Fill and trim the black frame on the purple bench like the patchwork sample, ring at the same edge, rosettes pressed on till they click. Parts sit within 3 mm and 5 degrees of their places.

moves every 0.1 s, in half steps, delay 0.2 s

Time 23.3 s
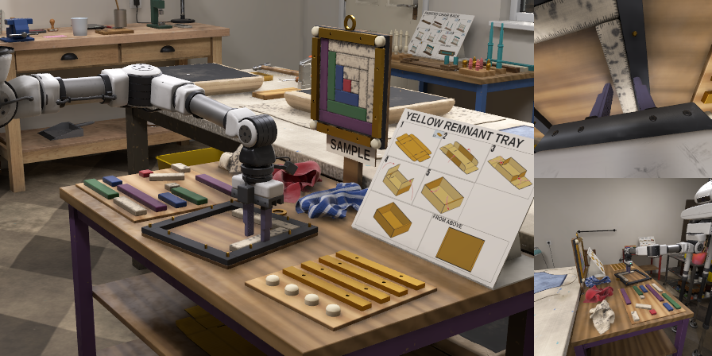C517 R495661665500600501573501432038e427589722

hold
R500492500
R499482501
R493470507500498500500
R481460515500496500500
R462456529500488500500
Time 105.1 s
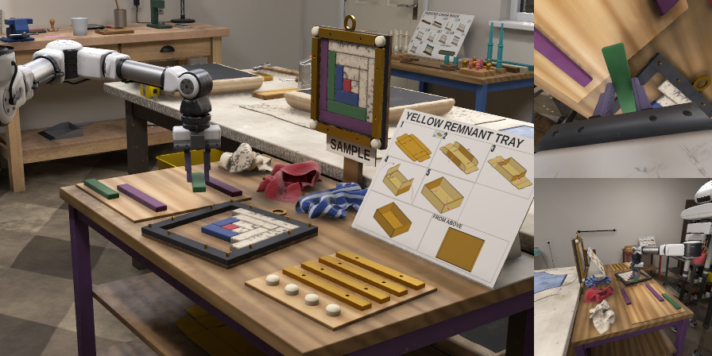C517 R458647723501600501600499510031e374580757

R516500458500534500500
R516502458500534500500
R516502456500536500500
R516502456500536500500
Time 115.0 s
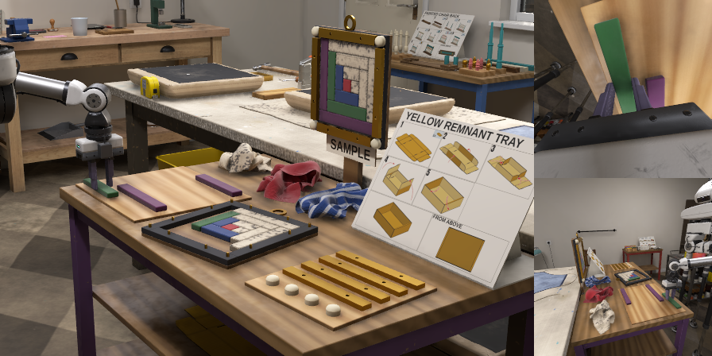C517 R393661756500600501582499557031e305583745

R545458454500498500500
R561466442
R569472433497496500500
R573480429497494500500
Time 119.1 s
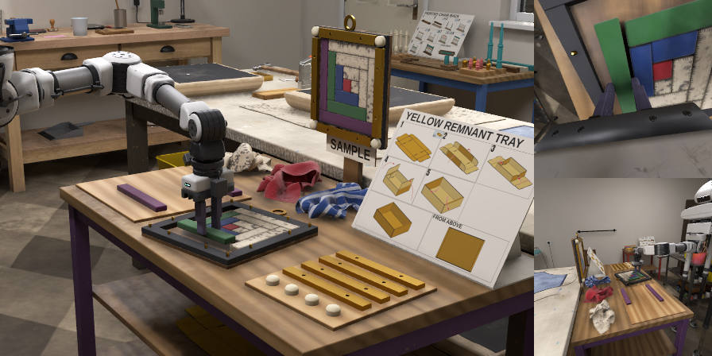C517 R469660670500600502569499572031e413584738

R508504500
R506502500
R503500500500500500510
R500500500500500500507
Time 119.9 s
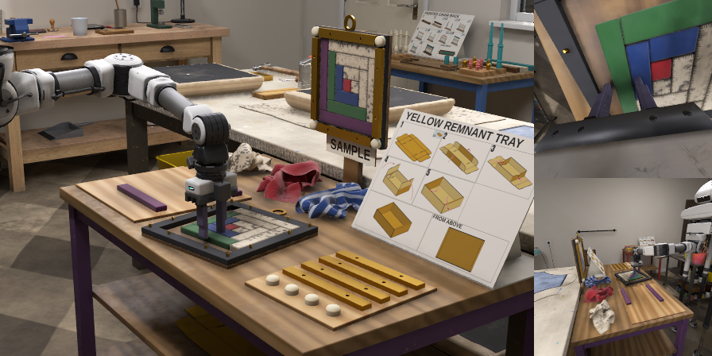C517 R471661670500600501569499572038e414585737

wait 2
R500492500
R501484501
R500470508
R499462520
R501460543
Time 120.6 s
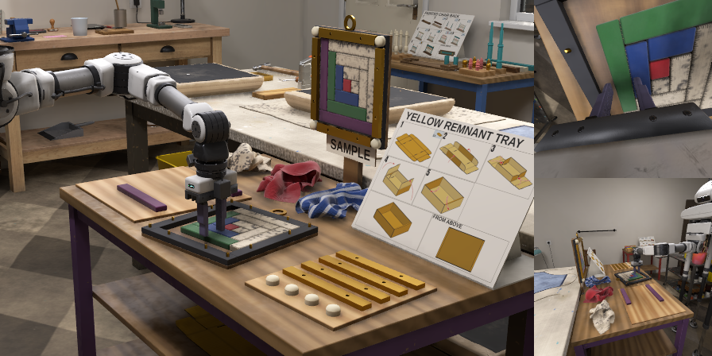C517 R471660670500600502569499572038e414584737

R502460565500502500500
R501466585500506500500e446490538
R501474596499506499500
R500482602500506500500
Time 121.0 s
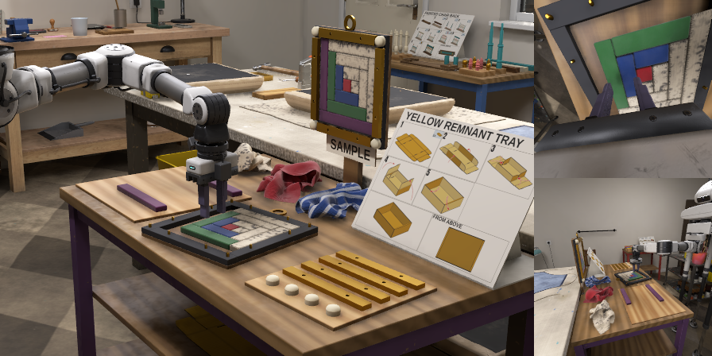C517 R471651679500600502569499572038e408580741

R502486603500508500500
R499492603500508500500
R499496603500508500500
R502500603500508500500
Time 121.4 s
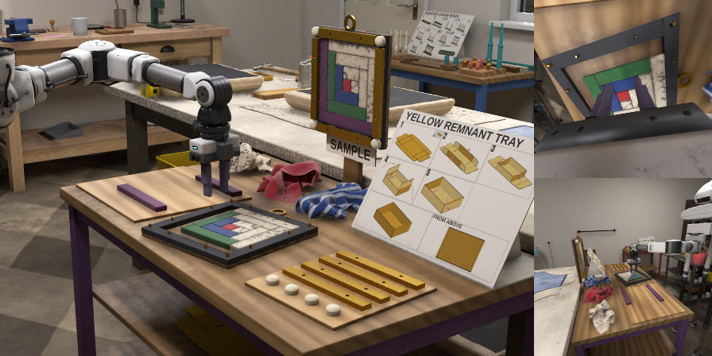C517 R471647698500600501573499569038e395579749

R502502603500508500500
R499504603501508501500
R499506603501508501500
R500510602500508500500
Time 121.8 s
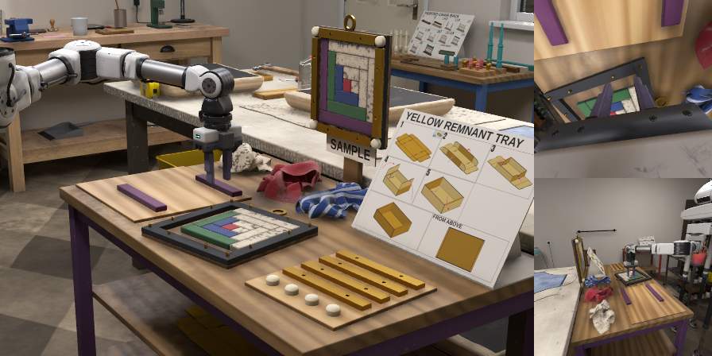C517 R471646723500600500577500563038e386580753

R500514602500508500500
R501518594501506499500
R499520582501504499500
R500520565
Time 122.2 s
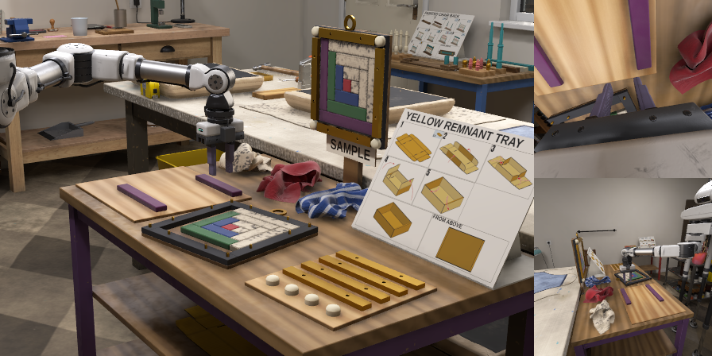C517 R471648746500600500581500558038e382582755

R500518551500502500500
R501516531
R501512516
R501506507
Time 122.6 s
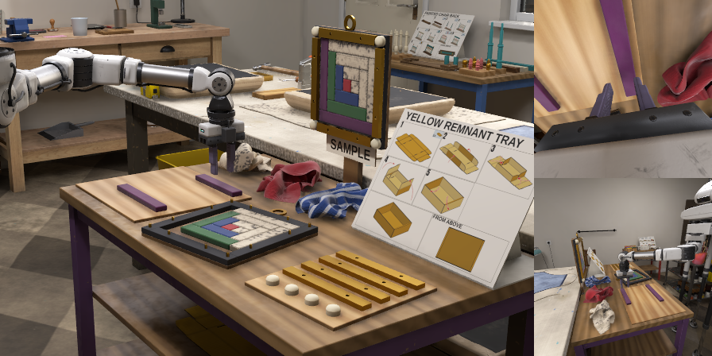C517 R471652761500600500582500557038e381585755

hold
hold
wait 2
R499504501
R500512503501500501500
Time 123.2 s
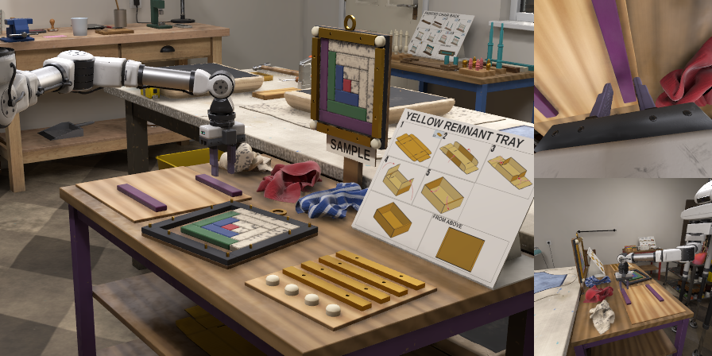C517 R471653763500600500583500556038e381586755

R501522504501498501500
R501530504
R500530503
R500526500501500499500
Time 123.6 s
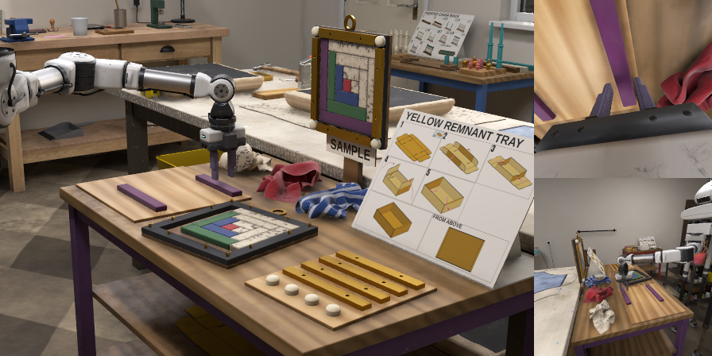C517 R471656764500600500582500557038e382587755

R501518499
R500512500
R500506500
hold
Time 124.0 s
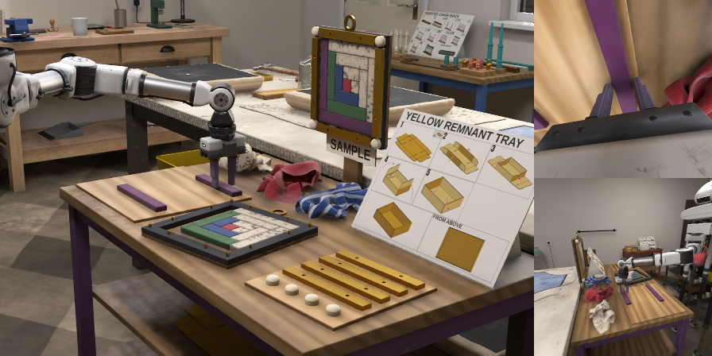C517 R471662764500600501582499557038e382590755

R500500500500500500462
hold
hold
hold
hold
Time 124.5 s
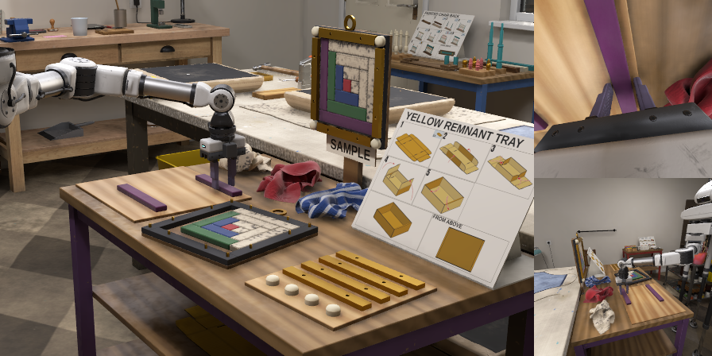C517 R471662764500600501582499557033e382590755

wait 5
R499494499
R499484499
R499468496
R501456489500504500500
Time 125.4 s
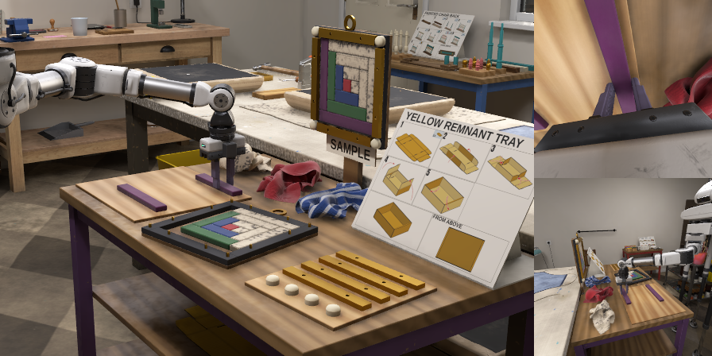C517 R471662764500600501582499557031e382590755

R499452469500514500500
R497456449500524500500
R495464440500530500500
R495474435499534501500
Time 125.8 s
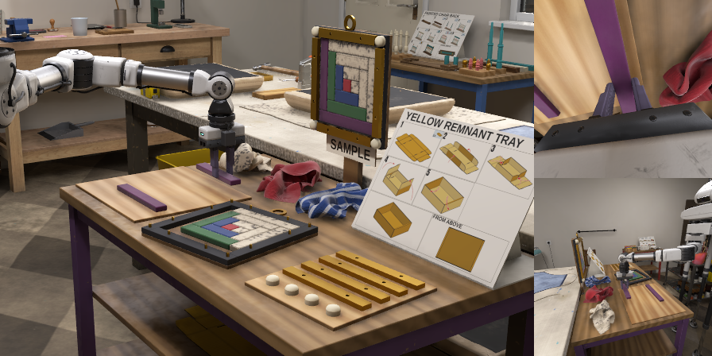C517 R470652759500600501586499551031e381585755

R496482436499536501500
R496486439500536500500
R496490442500534500500
R496492445499534501500
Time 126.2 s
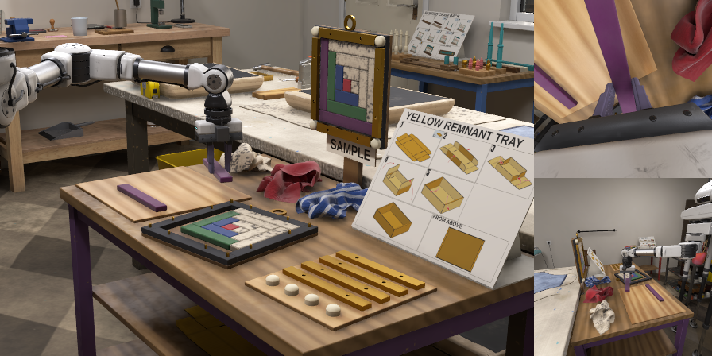C517 R469647745500600501596500527031e380581755

R497496446499536501500
R497496446500536500500
R496498447500534500500
R497498449500534500500
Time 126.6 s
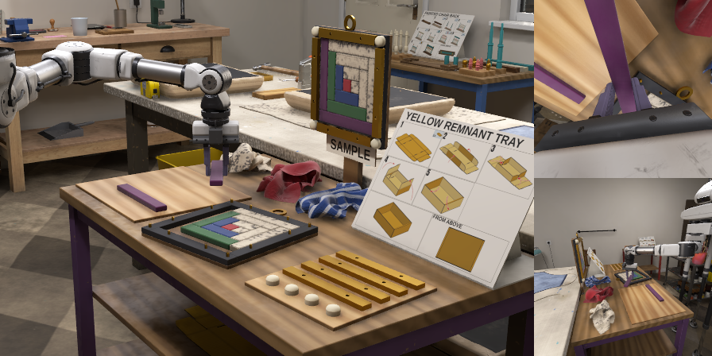C517 R469646733500600501600500501031e381580755

R496500447500536500500
R496502445500536500500
R496504445499534501500
R496506445499534501500
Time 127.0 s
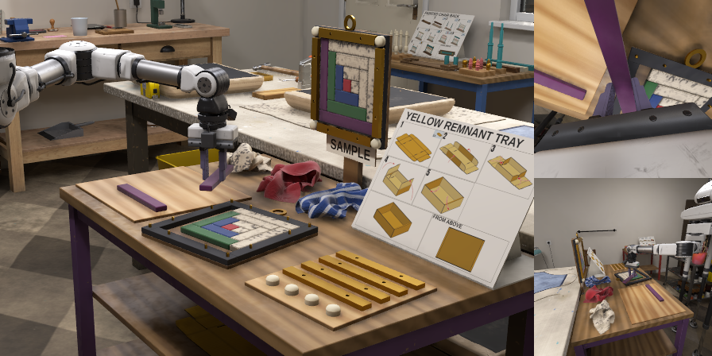C517 R468646721500600501597500474031e384580754

R495508440499536499500
R495508437499534499500e525516491
R496512436500532500500e530516489
R496516439500528500500
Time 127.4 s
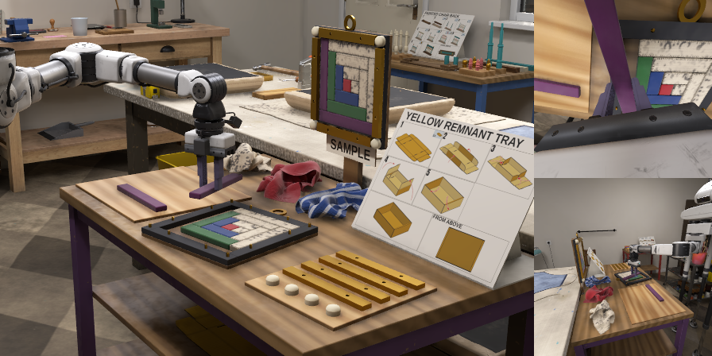C517 R467647709500600500586500449031e388581753

R494520446500524500500
R495520456500518500500
R499516469
R500512482500502500500
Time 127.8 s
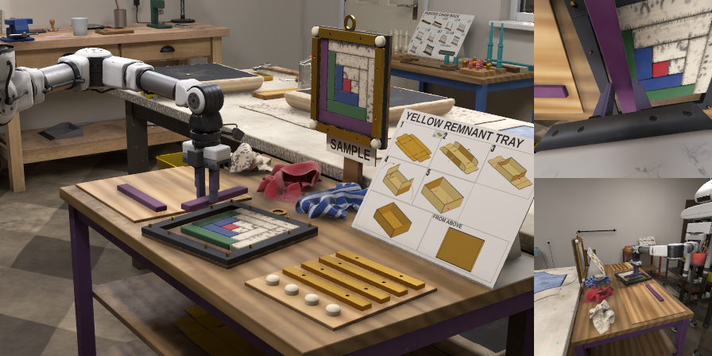C517 R466651696500600500574500433031e393583750

hold
hold
hold
hold
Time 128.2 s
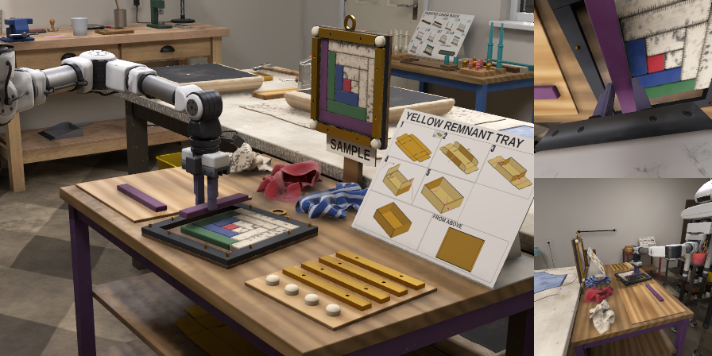C517 R466653693500600500573500431031e396585749

hold
R500500500
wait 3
R497500503501500501500
R493500507503502503500
R485502511508502506500
R480504513511500509500
R480506513511500509500
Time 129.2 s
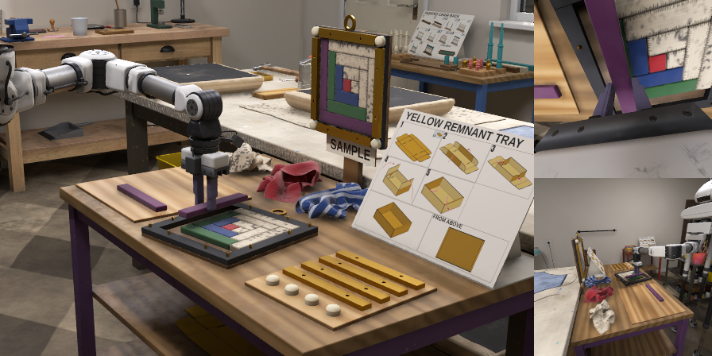C517 R465653693499600501572502431031e396584749

R482510513511500509500
R487512512508500509500
R491510508507500507500
R494510505
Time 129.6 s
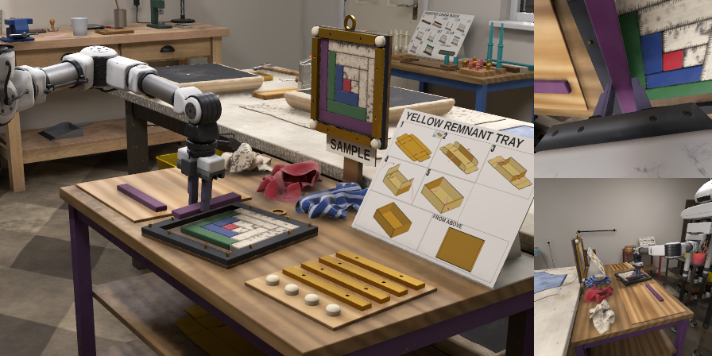C517 R461655696492599509572512431031e397582748

R497512503
R499510501
R500508500
R500508500
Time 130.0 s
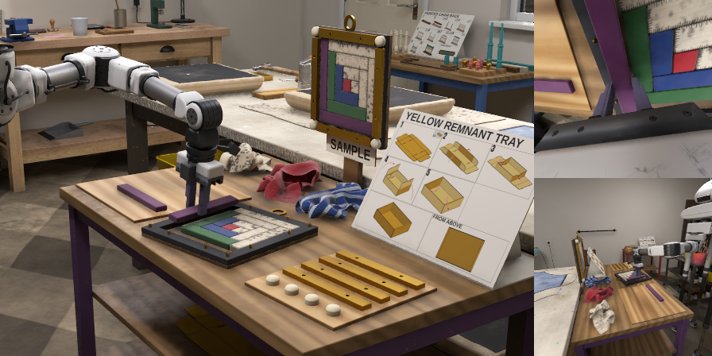C517 R459657697489599512571516432031e398582748

R501506499
R507504499
R511502501
R508502500496500496500
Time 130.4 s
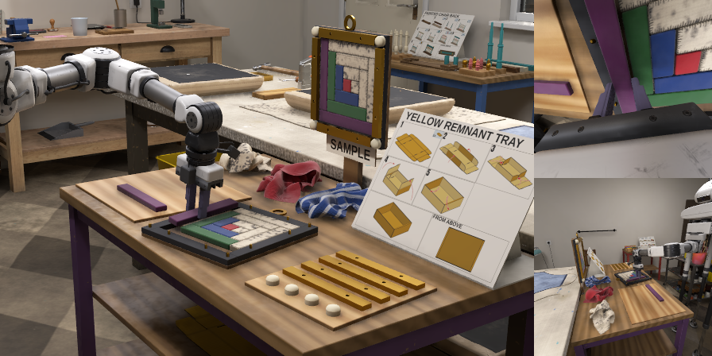C517 R459659698489599512571516432031e398583748

R503502500491500490500
R501504501487502485500
R501504501488500487500
R500504500491500490500
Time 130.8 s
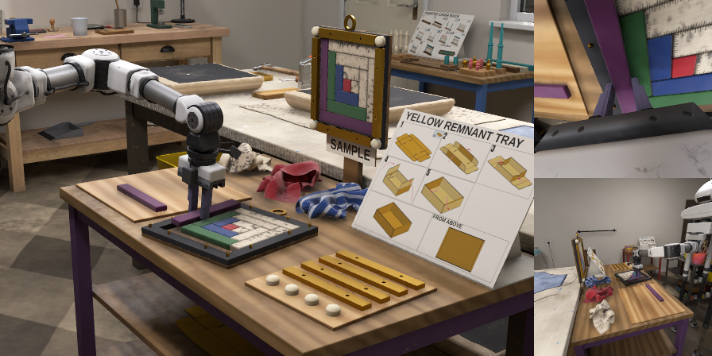C517 R461659698492599509572512432031e397584749

R500504500495500494500
R499504501
R499504501
hold
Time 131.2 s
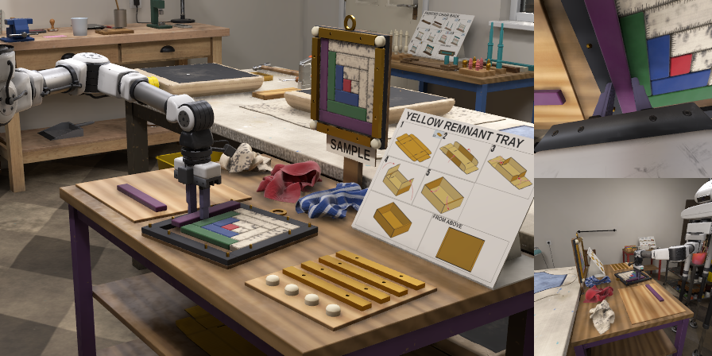C517 R460660698500600502572502431031e391587752

hold
hold
R500500500500500500510
R500500500500500500507
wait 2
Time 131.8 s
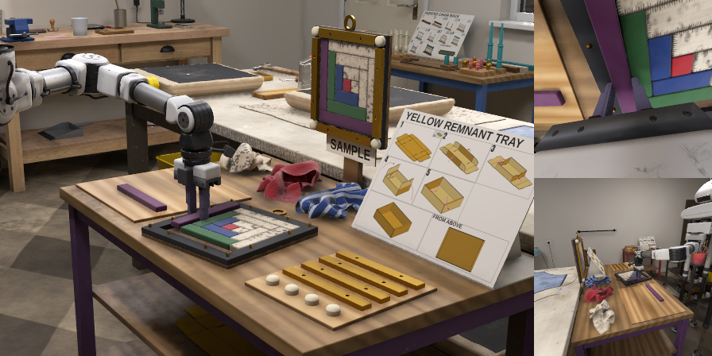C517 R460661698500600502572501431031e390587752

hold
hold
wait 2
R500492500
R499482501
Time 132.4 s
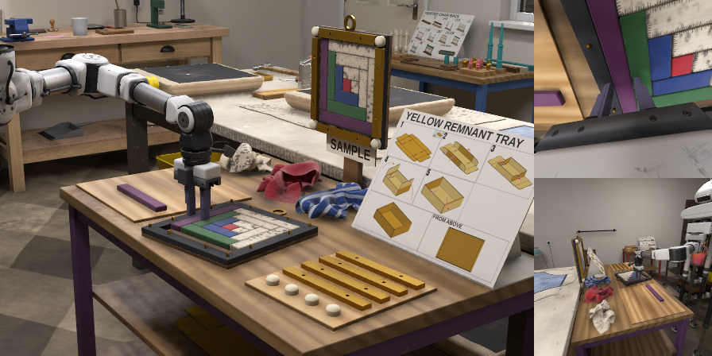C517 R460661698500600502572501431038e390587752

R495470507500496500500
R489462512499490499500
R481464520499480499500
R473470530499472501500
